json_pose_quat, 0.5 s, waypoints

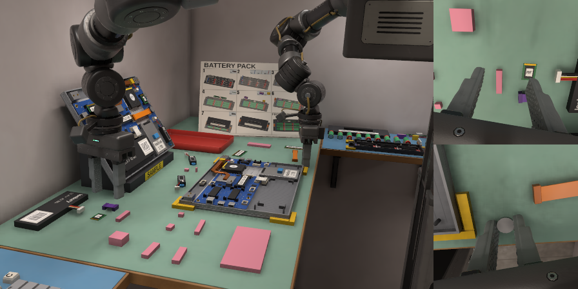R 227 -263 833, 0 0 -100, 20 -98 0, 19. L 556 293 898, 0 0 -100, 98 -20 0, 50. Base. Camera 95 987 1222, 30 -91 -27, -95 -32 3
{"right": {"position": [0.227, -0.263, 0.833], "rotation": [0.001, -0.995, -0.102, 0.001], "gripper": 0.019}, "left": {"position": [0.556, 0.293, 0.898], "rotation": [0.002, -0.776, -0.631, 0.000], "gripper": 0.050}, "base": [0.000, 0.000, 0.000]}

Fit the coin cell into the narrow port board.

{"right": {"position": [0.227, -0.263, 0.849], "gripper": 0.015}}
